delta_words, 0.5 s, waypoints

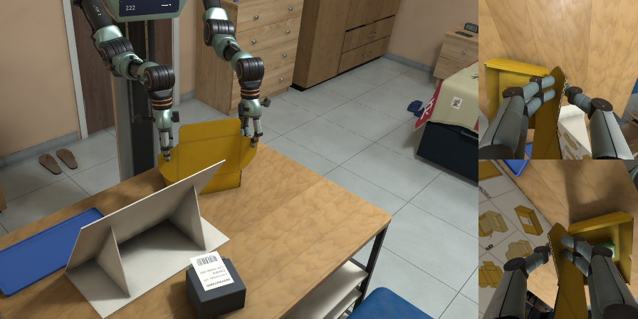R -164 774 1162, 10 98 -20, -11 21 97, 8, tips 0 -13 146, 12 12 147, -12 12 147. L 89 775 1267, 8 98 -19, 58 -20 -79, 8, tips 0 12 146, 12 -14 146, -12 -12 147. Base. Camera 955, 4 56 83, 100 -7 0

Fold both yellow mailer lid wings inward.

R right 0 close 8t500509498i500492498m500491498 L right 0 close 5t500499499i500508500m500502500
